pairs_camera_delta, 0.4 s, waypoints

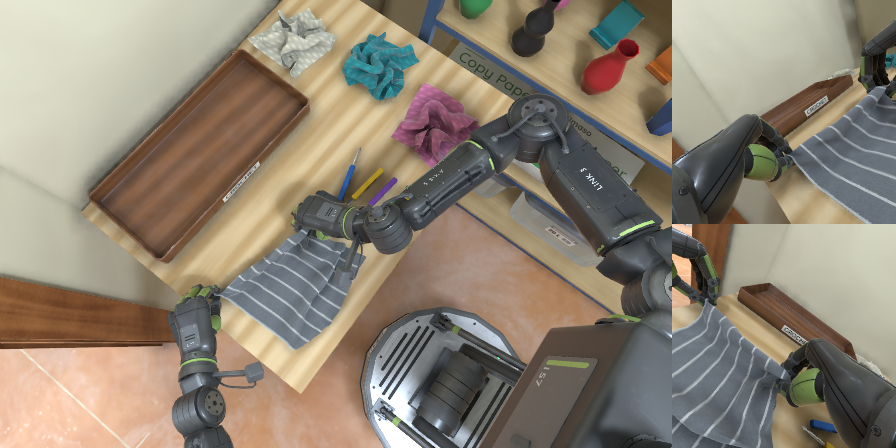R -57 15 909, -23 27 94, -84 -55 -5, 0, tips 15 44 122, 21 57 125, 4 54 124, -13 52 122, -27 53 109. L -233 138 881, 5 -31 95, 37 89 27, 0, tips 15 -43 123, 20 -55 125, 5 -49 124, -13 -47 122, -28 -50 109. Base. Camera 933, 1 -25 -97

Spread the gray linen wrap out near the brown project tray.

R: position x=+0 y=+0 z=+0 grip=+1 thumb thumb_x=+1 thumb_y=+8 thumb_z=-3 index index_x=+0 index_y=-8 index_z=-3 middle middle_x=+0 middle_y=-1 middle_z=+0 ring ring_x=+0 ring_y=+0 ring_z=+0 little little_x=+0 little_y=+1 little_z=+0 | L: position x=-4 y=-2 z=+8 rotation rx=+12.6 ry=-5.3 rz=+3.0 thumb thumb_x=+1 thumb_y=-10 thumb_z=-4 index index_x=+0 index_y=+7 index_z=-2 middle middle_x=-1 middle_y=+2 middle_z=-1 ring ring_x=+0 ring_y=-1 ring_z=+0 little little_x=+0 little_y=+0 little_z=+0 | base forward=+0 left=+0 turn_left=+0.0
